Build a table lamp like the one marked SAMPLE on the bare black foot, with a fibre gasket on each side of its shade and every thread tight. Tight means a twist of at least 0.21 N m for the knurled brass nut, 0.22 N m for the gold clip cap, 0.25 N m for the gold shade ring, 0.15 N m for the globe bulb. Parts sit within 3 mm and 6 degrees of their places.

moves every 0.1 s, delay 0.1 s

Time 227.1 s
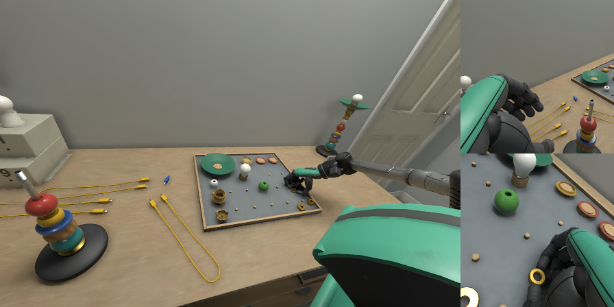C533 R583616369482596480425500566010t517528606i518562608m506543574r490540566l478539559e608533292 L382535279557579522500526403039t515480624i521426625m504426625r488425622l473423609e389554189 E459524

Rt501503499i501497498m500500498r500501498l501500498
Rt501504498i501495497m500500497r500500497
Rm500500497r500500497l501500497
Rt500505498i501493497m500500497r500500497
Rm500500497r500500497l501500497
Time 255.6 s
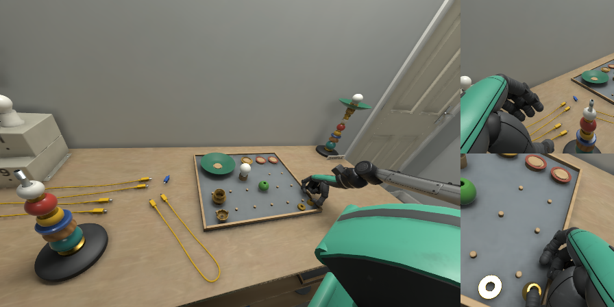C534 R593612358476595481477514596022t516521607i516573608m506543574r490540566l478540560e616527270 L382535279557579522500526403039t515480624i521426625m504426625r488425622l473423609e389554189 E459524

R500485502502500500500
R500487507506501500500
R499494512509501500500
R499498513509500500500
R499500510507500500500
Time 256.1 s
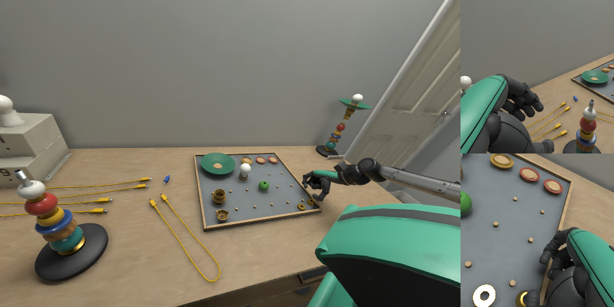C533 R593607363476597490478504597022t516521607i516573608m506543574r490540566l478540560e616528268 L382535279557579522500526403039t515480624i521426625m504426625r488425622l473423609e389554189 E459524

R500500505
hold
hold
hold
R503498491498500500500
R506496481495500500500
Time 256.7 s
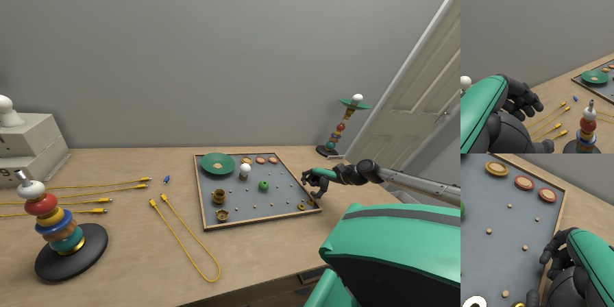C533 R593607364476597495478500598022t516521607i516573608m506543574r490540566l478540560e616529268 L382535279557579522500526403039t515480624i521426625m504426625r488425622l473423609e389554189 E459524

R509493472493500500500
R509492469492500501500
R509494473493500501500
R506496481494499500500
R503498490
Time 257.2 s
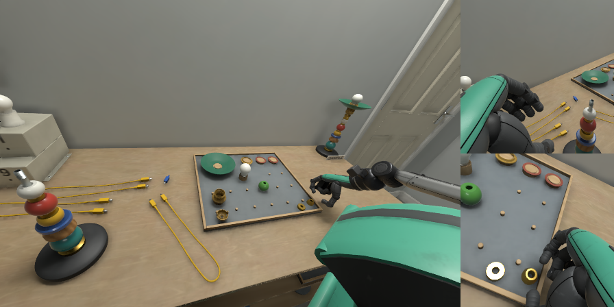C533 R597604351476596484478511597022t516521607i516573608m506543574r490540566l478540560e617524259 L382535279557579522500526403039t515480624i521426625m504426625r488425622l472423609e389554190 E459524

R501499497
hold
hold
R499507500
R497514500
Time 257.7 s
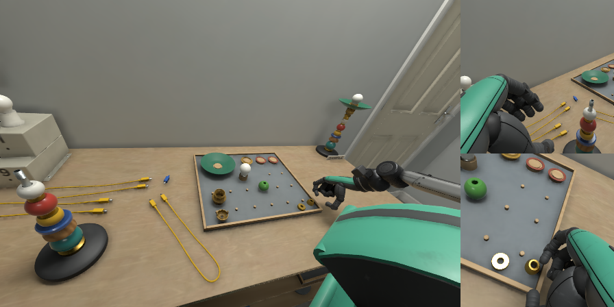C533 R598605348476595481478514596022t516521607i516573608m506543574r490540566l478540560e617524258 L382535279557579522500526403039t515480624i521426625m504426625r488425622l473423609e389554189 E459524

R497515500
R498513499
R499507500
R500502500
hold
